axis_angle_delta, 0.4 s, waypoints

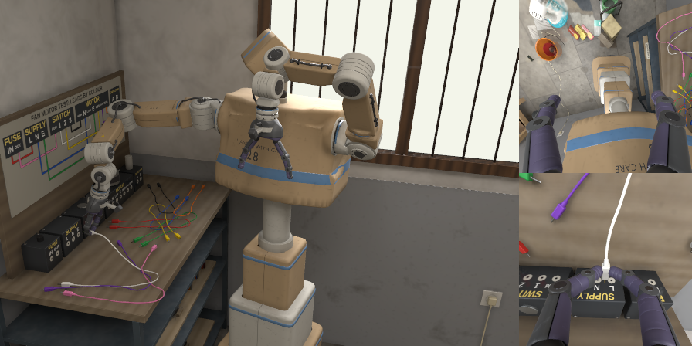R 308 -573 99, 7 -28 -96, 97 24 0, 6, tips 0 -11 146, 0 11 146. L 276 70 452, 0 0 -100, 0 -100 0, 126, tips 0 75 146, 0 -74 147. Base. Camera 1459 610 981, -84 -39 -38, -44 90 3

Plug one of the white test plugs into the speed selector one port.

right position: -12.4 -4.7 -1.6; rotation: -0.95 -0.08 0.30 1.4; gripper: 0.0; thumb: 0.0 1.6 -0.8; index: 0.0 -2.4 -1.2
left position: -0.1 -0.1 0.0; rotation: 0.98 -0.15 -0.16 0.1
base: 0.0 0.0 0.0
